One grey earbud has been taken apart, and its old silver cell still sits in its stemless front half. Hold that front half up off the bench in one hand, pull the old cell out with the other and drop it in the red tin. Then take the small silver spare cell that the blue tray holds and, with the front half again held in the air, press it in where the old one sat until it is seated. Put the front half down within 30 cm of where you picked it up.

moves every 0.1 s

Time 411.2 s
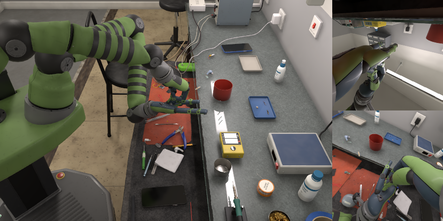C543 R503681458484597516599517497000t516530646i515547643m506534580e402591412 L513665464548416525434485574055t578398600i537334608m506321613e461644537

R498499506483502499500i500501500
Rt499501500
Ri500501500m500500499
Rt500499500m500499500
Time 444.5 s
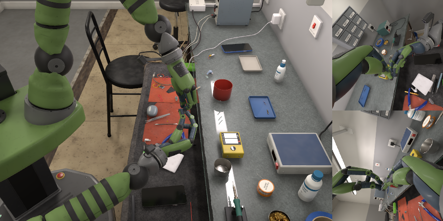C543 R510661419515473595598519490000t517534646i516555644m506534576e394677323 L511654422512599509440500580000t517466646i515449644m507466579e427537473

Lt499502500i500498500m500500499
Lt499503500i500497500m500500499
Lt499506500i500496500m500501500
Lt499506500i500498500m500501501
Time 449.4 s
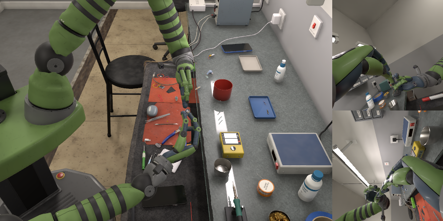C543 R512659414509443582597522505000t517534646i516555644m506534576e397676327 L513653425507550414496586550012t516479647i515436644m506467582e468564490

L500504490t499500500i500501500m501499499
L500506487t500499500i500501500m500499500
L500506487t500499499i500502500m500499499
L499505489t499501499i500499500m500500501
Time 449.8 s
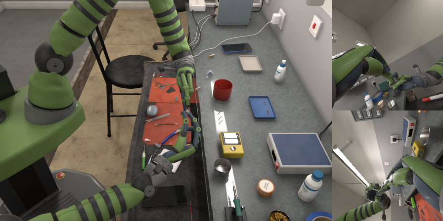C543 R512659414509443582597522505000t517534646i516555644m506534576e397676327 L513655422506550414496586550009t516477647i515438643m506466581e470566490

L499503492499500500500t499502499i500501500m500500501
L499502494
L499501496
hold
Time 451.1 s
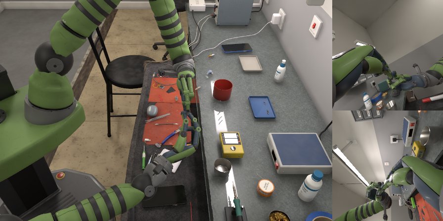C543 R512659414509443582597522505000t517534646i516554644m506534575e397676327 L513656419506550413496587549000t517464646i515443644m506466582e472567489

Lm500500497
Lt498496499i500504499m500500496
Lt499496499
Lt499497500m501500496
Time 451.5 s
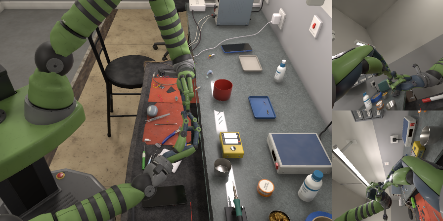C543 R512659414509443582597522505000t517534646i516554644m506534575e397676327 L513656419506550413496587549000t516463645i515443644m506466580e472567489

Lm501500496
hold
hold
Lt499493499i500507497m500500496
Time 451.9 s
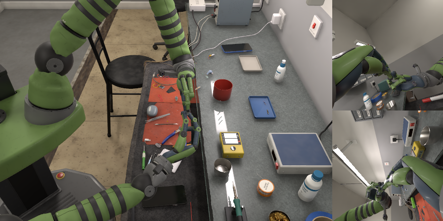C543 R512659414509443582597522505000t517534646i516554644m506534575e397676327 L513656419506550413496587549000t516464646i515444644m507466579e472567489

L498500500t500488499i501510496
L498501500m500500496
L498501501i502510497m500500496
L498501501m500500496
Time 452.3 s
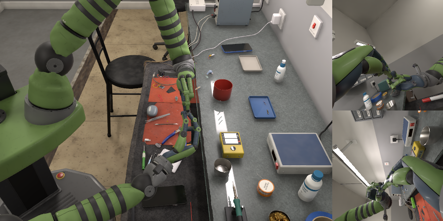C543 R512659414509443582597522505000t517534646i516554644m506534575e397676327 L513656420506550413496587549000t517463646i515444643m507466577e472567489

R499498500 Lm500500496
hold
hold
Lt499492499i500508497
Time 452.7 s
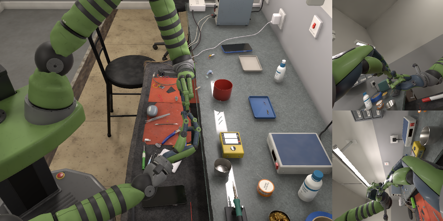C543 R512659414509443582597522505000t517534646i516554644m506534575e397676327 L513657420506550413496587549000t517462646i516444644m506466576e472567490

Lt500497500i500503499m500500499
Lt500501500i500499500m500500501
Lt500502500m500500501
Lt500502501i501499500m500500499
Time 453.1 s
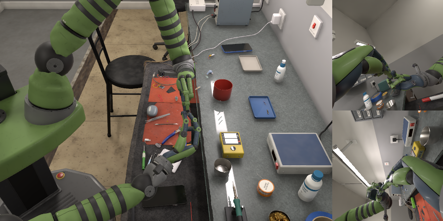C543 R512659414509443582597522505000t517534646i516554644m506534575e397676327 L513657420506550413496587549000t517463646i516442644m506466577e472567490

Lt500503501i501498500m500500499
Lt499509501i500495500
Lt498518500i499492499m500500502
Lt498514500m500500503
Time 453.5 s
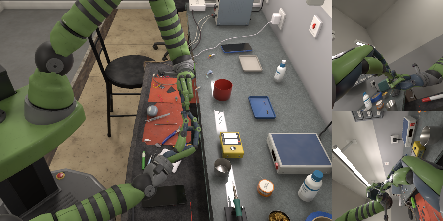C543 R512659414509443582597522505000t517534646i516554644m506534575e397676327 L513657420506550413496587549003t517470647i516437644m506467577e472567490

Li499498500
Li500503500m501499502
Lt499501500i500505500
Li500505500
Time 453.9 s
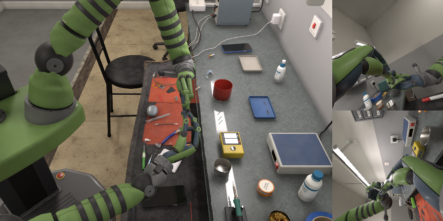C543 R512659414509443582597522505000t517534646i516554644m506534575e397676327 L513657420506550413496587549010t516477647i515437644m507468580e472567490

Lm500499501
Lt499501499m500499502
hold
Lt499502499
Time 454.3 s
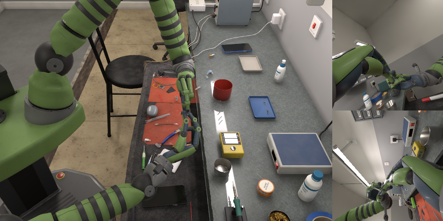C543 R512659414509443582597522505000t517534646i516554644m506534575e397676327 L513657420506550413496587549007t517475647i515439644m507467580e472567490

Lt499505499i500499500m500499502
L499497499
L499496498m499499502
L499495499
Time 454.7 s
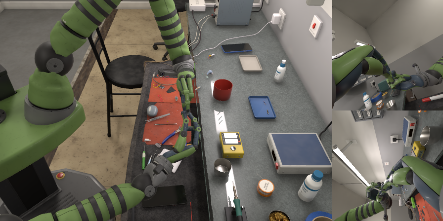C543 R512659414509443582597522505000t517534646i516554644m506534575e397676327 L513656420506550413496587549008t517476647i515438644m506467581e472567489

L498494501
L498492504
L497490508
L497488512
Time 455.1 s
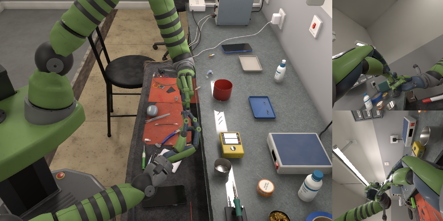C543 R512659414509443582597522505000t517534646i516554644m506534575e397676327 L513654420506550413496587550009t517476647i515438644m506467582e471566489

L497487515
L497487516
L497487516
L497489514
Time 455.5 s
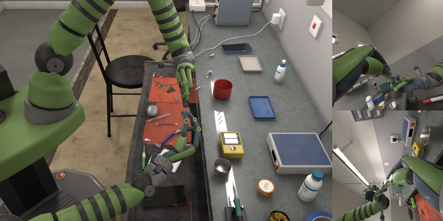C543 R512659414509443582597522505000t517534646i516554644m506534575e397676327 L513651425506550413496587550009t517476647i515438644m506467582e468563490

L498491511
hold
L499497504
Lm500499500
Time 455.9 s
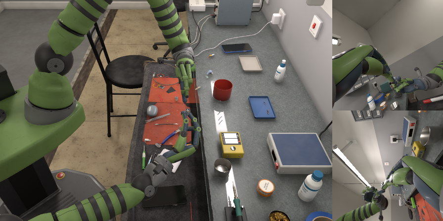C543 R512659414509443582597522505000t517534646i516554644m506534575e397676327 L513649428506550413496587550009t517476647i515438644m506467582e466562490

hold
hold
hold
R497502502497500500500 L500498503501498500500
R494505504494500499500 L502496506502496500500
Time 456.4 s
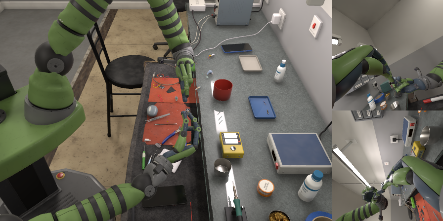C543 R512660415509444583597522505000t517534646i516554644m506534575e397676327 L513649428507550414495587550009t517476647i515438644m506466581e466562490

R491510508489501499500e500489490 L506494511503492501500
R489513511486501498500e500484487 L509492515504489501500
R487515513483502498500e500481484 L510491518504487501500t498504499m501500500
R487517513482502498500 L511490520504487501500
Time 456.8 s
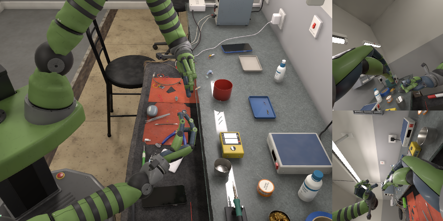C543 R510664418509454589598521501000t517534646i516554644m506534575e397672324 L516647432514553416490585552009t517476647i515438644m506466581e462559490

R486517514481502498500 L511490520504487502500
R486518514481502499500 L512490520505486502500
R487517514480502499500 L512490520505486502500t499504499
R486517515481502499500 L511490519505486501500m500500501
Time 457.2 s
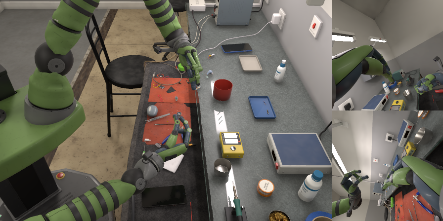C543 R506671423511475596598520494000t517534646i516554644m506534575e396670320 L521645439526558423479582554009t516476647i515438644m506467581e457555490

R486517515481502498500 L511490519504486501500
R486517516481501498500 L511490519504486501500
R486517517481501498500 L512490520505486502500
R486517518481502498500 L512490520505486502500
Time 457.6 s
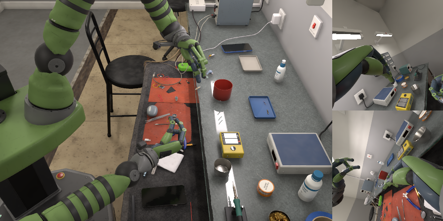C543 R502677428512492599598517489000t517534646i516554644m506534575e395668318 L525643445535561429471579554009t517477647i515438644m506467582e451551489

R485518520481502498500 L512490519505486502500
R484518522481502498500 L511490518504486501500t499504498
R483518524481502498500 L510491516504488501500
R482519526481502499500 L508492513503490501500m499499501
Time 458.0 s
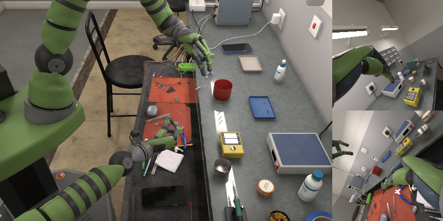C543 R498685435515514598598512484000t517534646i516554644m506534575e396667318 L530640452544566439461576553007t517475646i515438644m506467582e446547487

R482519527481502499500 L506494510503493501500
R482520529482502499500e513488512 L504496507502495500500
R482519529482501498500e516481513 L501497504501497500500
R482519530483501498500e519477516
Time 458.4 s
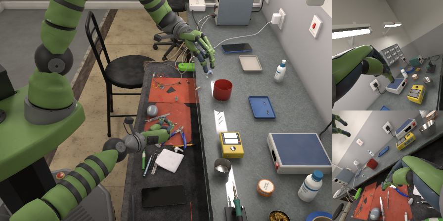C543 R493692444517533593598507480000t517534646i516554644m506534575e399665322 L532639454547567442458574552007t517474646i515438644m505466582e444546486

R482519529483501498500e521473519
R482521529484502499500e521474522
R483524527485502499500e520477524
R486527524487502499500e518479524 Lt499506499
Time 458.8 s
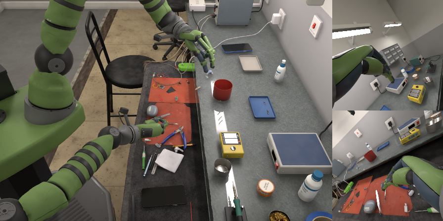C543 R488699451518546587597503478000t517534646i516554644m506534575e405658327 L532639454547567442457574552007t517474646i515438644m505466582e444546486

R489531518490501499500e514489523
R492533513493501499500e510497520
R495532507e507501516
R497528503498500500500 Lt499504499
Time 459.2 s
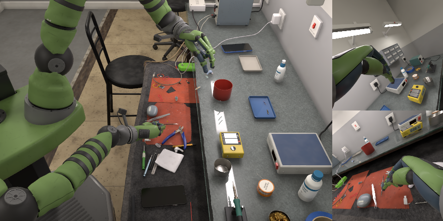C543 R486711456520554582597500476000t517534646i516554644m506534575e408656333 L532639454547567442457574552009t517476647i515438644m505466582e444546486

R498523501 Lm501500500
R498518500499500500500e501503505
R498514500e502502506
R499511500e503498506
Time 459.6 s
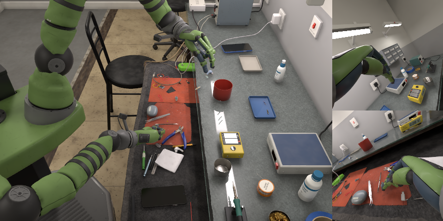C543 R486717456520555581597500476000t517534646i516554644m506534575e409657335 L532639454547567442457574552009t517476647i515438644m506466582e444546486

R499509500
R499507500
R499504500
R499503500
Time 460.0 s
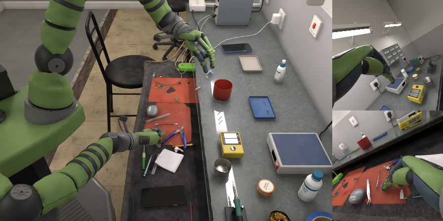C543 R486719456520555581597500476000t517534646i516554644m506534575e409657336 L532639454547567442457574552009t517476647i515438644m506466582e444546486

hold
hold
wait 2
R499500500
Rt499502500 Lt499504498
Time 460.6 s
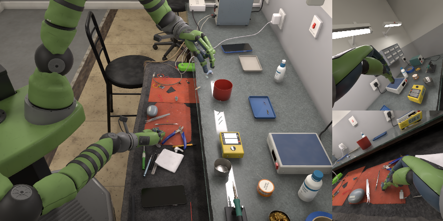C543 R486720456520555581597500476000t517534646i516554643m506534575e409658336 L532639454547567442457574552009t517476647i515438644m506466582e444546486

Rt500501500i500499500m500500499 Lm500500501
Rt500499500i500501500m500500499
Rt500498500i500502500m500500499
Rt500498500i500503500m500500499
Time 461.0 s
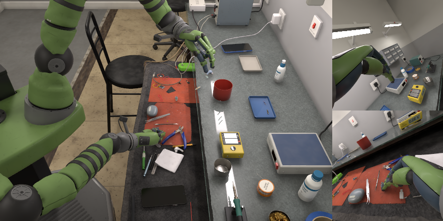C543 R486720456520555581597500476000t518533646i516555643m506534575e409658336 L532639454547567442457574552007t517474646i515438644m506466582e444546486

Rt500497500i500504500m500500499
Rt499492501i500507501m500500501
Rt498490501i499510501m500500503
Rt498491500i499510501
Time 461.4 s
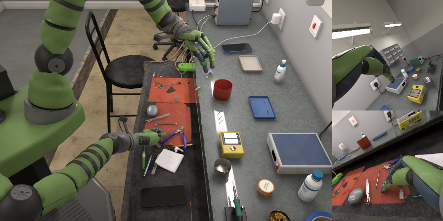C543 R486720456520555581597500476006t517526647i516561643m506533578e409658336 L532639454547567442457574552007t517474646i515438644m506466582e444546486

Rt498494500i499508501m501500503
Rt498496500i499506501 Lm499500501
R499498499i499502501m500501502
R498495497t498500500i499500500
R498490494t498503500i500497499m500501499
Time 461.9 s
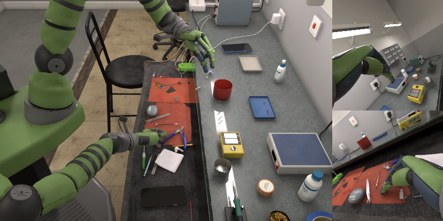C543 R486720456520555581597500476011t516522647i515565644m506533580e409658336 L532639454547567442457574552007t517474646i515438644m505466583e444546486

R497483491m501500498
R498472486t499497500i501501500m501501498
R498462481t499488500i500507501m500501501
R501454477t499483499i500511501m500501502
